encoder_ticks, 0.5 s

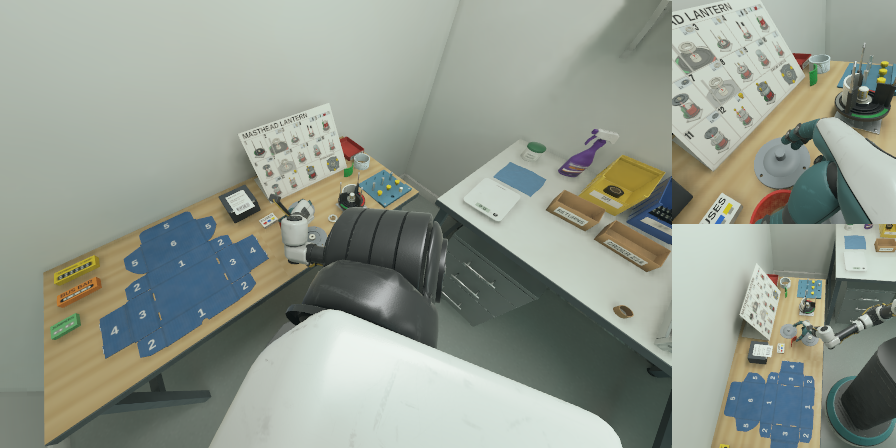R joints -17 27 98 -29 -67 145, 365 -505 901, 67 -20 -71, -31 -95 -2, 91, tips 16 -6 124, 23 100 126, 6 102 125, -10 40 66, -22 39 59. Torso joints 460. Base. Head -69 54. Camera 16 -73 1553, 22 -55 -81, -93 -37 0
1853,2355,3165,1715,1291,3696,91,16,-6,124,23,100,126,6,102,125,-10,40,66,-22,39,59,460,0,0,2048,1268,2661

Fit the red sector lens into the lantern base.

1914,2446,3188,1984,1241,3193,42,15,21,124,23,75,125,6,77,125,-10,40,66,-21,39,59,460,0,0,2048,1269,2661
